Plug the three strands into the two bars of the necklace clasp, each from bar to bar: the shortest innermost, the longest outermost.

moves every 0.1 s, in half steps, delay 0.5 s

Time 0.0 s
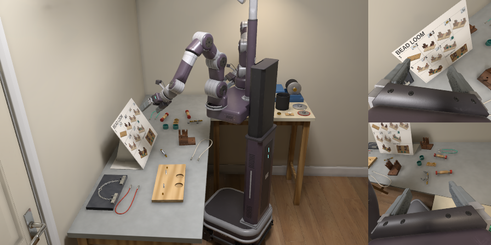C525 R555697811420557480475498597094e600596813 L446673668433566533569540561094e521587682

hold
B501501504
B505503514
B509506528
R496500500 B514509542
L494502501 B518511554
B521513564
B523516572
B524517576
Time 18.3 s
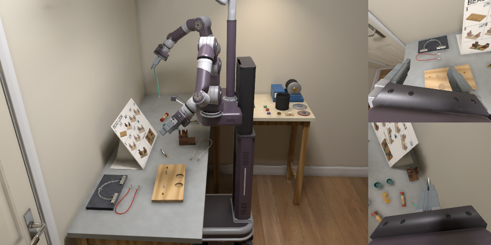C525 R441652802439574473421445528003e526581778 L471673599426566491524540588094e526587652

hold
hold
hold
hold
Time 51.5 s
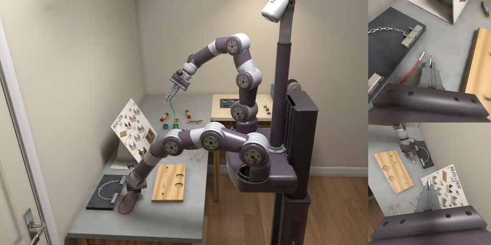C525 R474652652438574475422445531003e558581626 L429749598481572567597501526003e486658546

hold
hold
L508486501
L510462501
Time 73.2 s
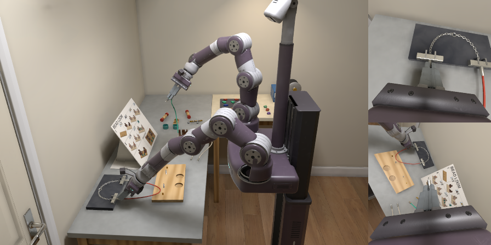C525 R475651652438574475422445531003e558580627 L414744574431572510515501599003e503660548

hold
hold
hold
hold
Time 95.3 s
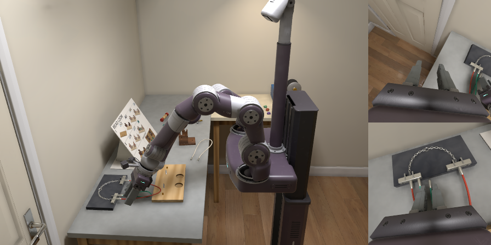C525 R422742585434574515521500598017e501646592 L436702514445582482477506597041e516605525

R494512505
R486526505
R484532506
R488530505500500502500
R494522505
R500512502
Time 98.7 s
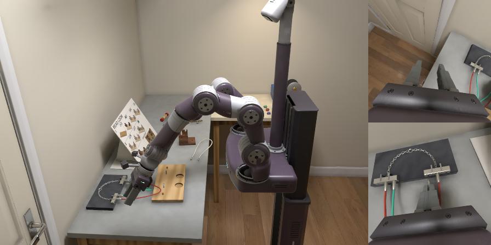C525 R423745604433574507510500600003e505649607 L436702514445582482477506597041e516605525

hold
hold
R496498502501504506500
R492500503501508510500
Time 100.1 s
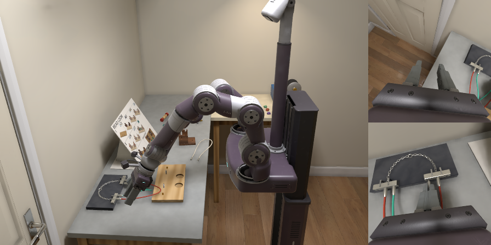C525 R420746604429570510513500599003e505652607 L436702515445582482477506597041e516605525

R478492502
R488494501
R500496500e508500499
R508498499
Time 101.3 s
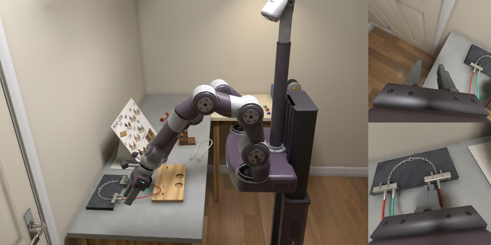C525 R418745604425566510514500599003e505654606 L435702515445582482477506597041e516605525

R502492502
R506478501
R514462501500498496500
R529458511498496482500
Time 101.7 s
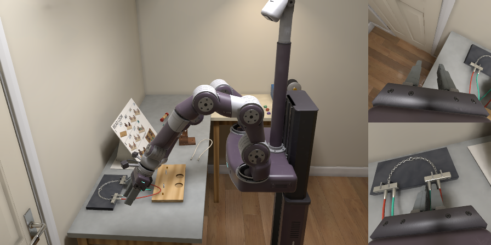C525 R419745604425565510514500599013e506654606 L436702514445582482477506597041e516605525

R547466528497492468503
R561476550496484462500
R571482565497478464500
R571486573498476478500
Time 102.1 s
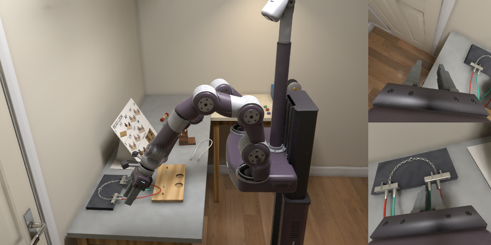C525 R419742604425566510513500599013e507649607 L436702515445582482477506597041e516605525

R570486576499476490500e582508556
R567488572500478498500
R560490562500480502503e556498541
R558490561500480502504e528474539 Le498500500
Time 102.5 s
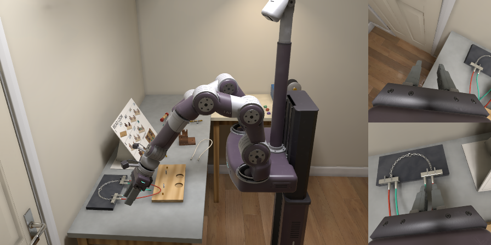C525 R429736611440580503505500600016e509635615 L436702514445582482477506597041e516605525

R565492566500478504500
R575492569499474506500
R583494568497474508500
R587496564497474506503
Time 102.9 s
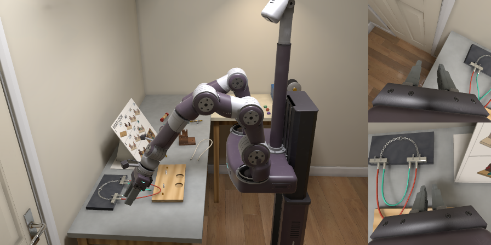C525 R443733625445583493488500599016e525636624 L436702515445582482477506597041e516605525

R590502560499474506500
R590506556499472506500
R594510553496472504500
R595510551496474502503
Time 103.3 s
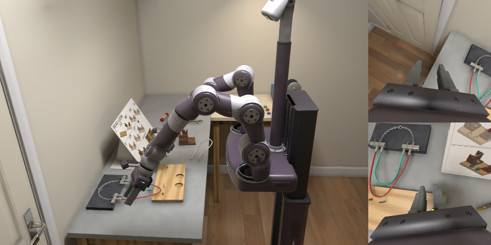C525 R454732637444581485474500597020e529632632 L436703515446582482477506597041e516605525

R597512551498474500500
R599512551500474500500
R599514549500474498500
R597514549500474498503
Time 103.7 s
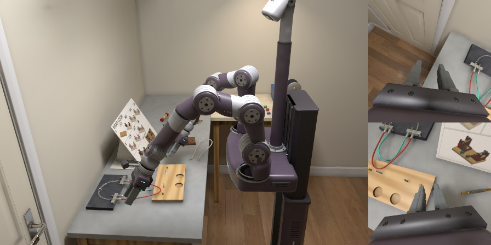C525 R475732651443577472454499589023e538630645 L436702515445582482477506597041e516605525

R591518545500474498500
R576524537502478496500
R546530518502486496500
R516530500
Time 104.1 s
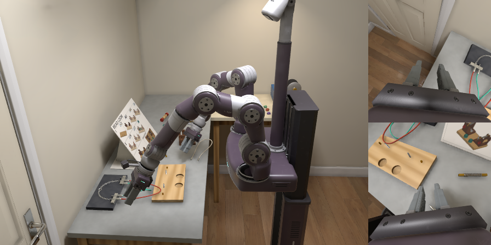C525 R492734661447576462441499581026e543631653 L436702515445582482477506597041e516605525

R503520494
hold
hold
hold
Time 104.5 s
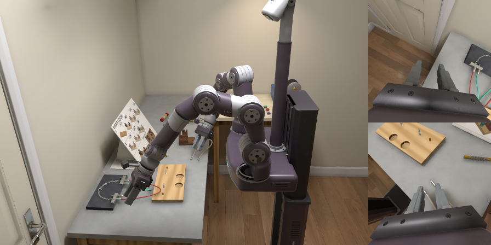C525 R511739670455576453427499569029e550637664 L436702515445582482477506597041e516605525

hold
hold
hold
R500498498
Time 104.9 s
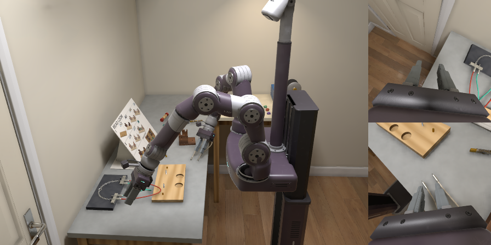C525 R512742670457577453426500568029e549638665 L436702515445582482477506597041e516605525

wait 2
R502502496
R501512490
R498522484500502500500e491510509
R496526484e487512515
R497526486500502500500e488514517
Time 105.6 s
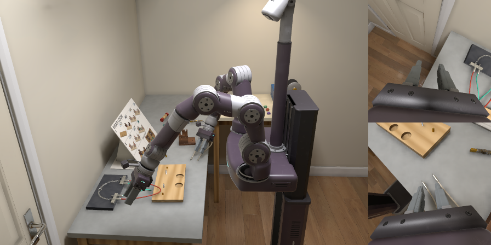C525 R511742670457577453426500568029e549638665 L436702515445582482477506597041e516605525

R499520492e493514511
R502512498e497510506
R502506500e500508502
R502504500e500506502
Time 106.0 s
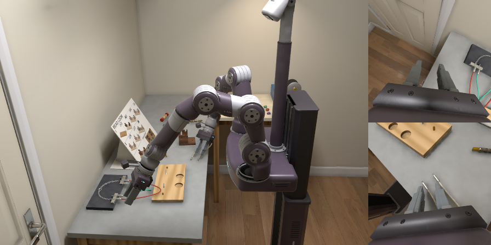C525 R511746668456577453427500568029e548640666 L436702515445582482477506597041e516605525

R502502498e500504500
Re500504500
hold
R502502498500502500471
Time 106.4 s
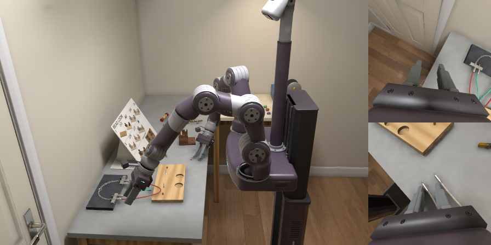C525 R510750667456577453427500569029e547642668 L436702515445582482477506597041e516605525

hold
R502502498500500500500
R500502498
hold
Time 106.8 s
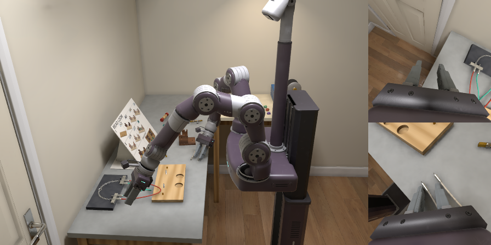C525 R510750667456577453427500569029e547643668 L436702515445582482477506597041e516605525

hold
R500482498
R497458492
R492438475
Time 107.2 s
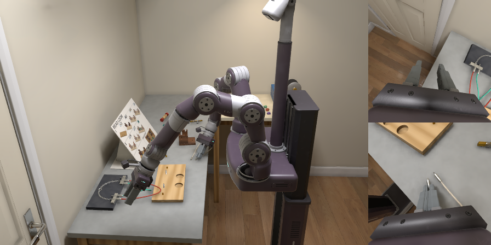C525 R511750667455577454428500569003e547643668 L436702515445582482477506597041e516605525

R487430451502500498500
R481440424502502498500
R473456406502502498500
R468466399502504498500
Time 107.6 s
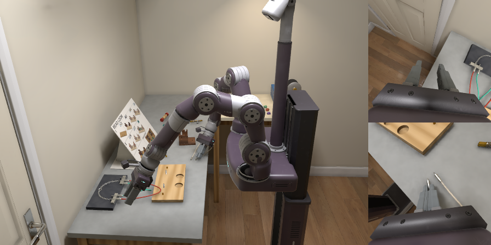C525 R510748667456577454428500569003e547639667 L436702515445582482477506597041e516605525

R468466399502508498500
R470466398502510496500
R470468398503510494500
R466472401505512493500
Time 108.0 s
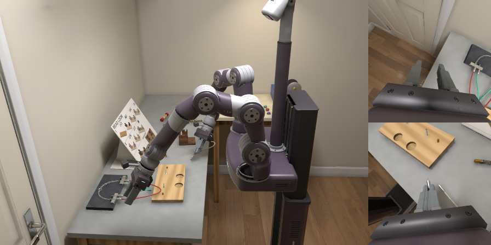C525 R507736655456578456429500570003e545626655 L436702515445582482477506597041e516605525

R460474403507514493500
R455478406507514491500
R449482409507516491500
R439486411505518491500
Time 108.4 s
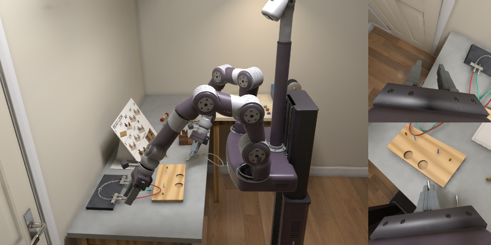C525 R499729635457581461433500574003e544617638 L436702515445582482477506597041e516605525

R433490414503518494500
R430494418503520494500
R426496421504520496500
R422498421502522496500
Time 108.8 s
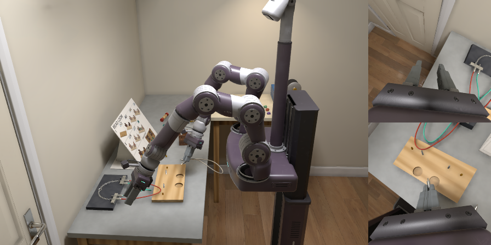C525 R492725618458585468439500579003e541612628 L436702515445582482477506597041e516605525

R420498421500524498500
R416500424500526500500
R415504428500526502500e446530443
R411512432500526502500e453546448
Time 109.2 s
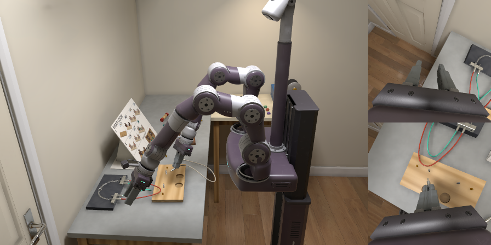C525 R476723598460589478452500588003e531611613 L436702515445582482477506597041e516605525

R410518438498526504500e455558454
R405524449499528506500e456572458 Le496500500
R402530459499530510500
R400538467498532516500
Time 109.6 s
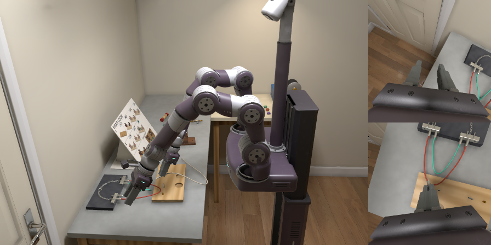C525 R459724582459590486468500595003e518614601 L436702515445582482477506597041e516605525

R403542473499532526500
R420550484501526530500
R441552492501518530500
R464548498500510522500
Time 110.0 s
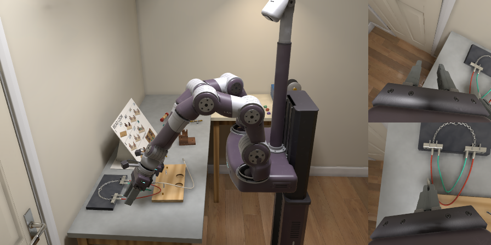C525 R440728571456590494487500599003e508628592 L436702514445582482477506597041e516605525

R480538502499504512500
R492522503
hold
R502500502
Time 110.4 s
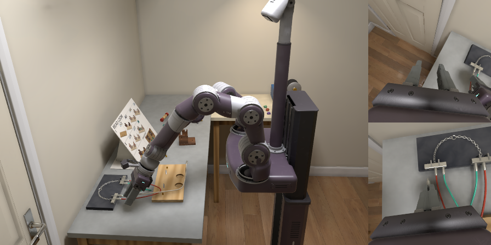C525 R422738566443582505507499600003e505651587 L436702514445582482477506597041e516605525

hold
hold
hold
R502498504
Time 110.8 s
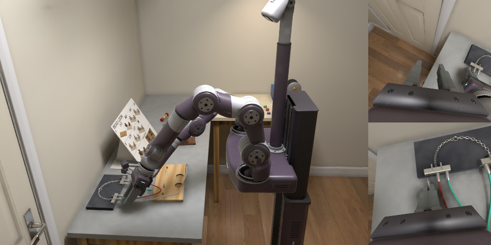C525 R418745566437577506510500600003e505659587 L436702514445582482477506597041e516605525

hold
hold
hold
hold
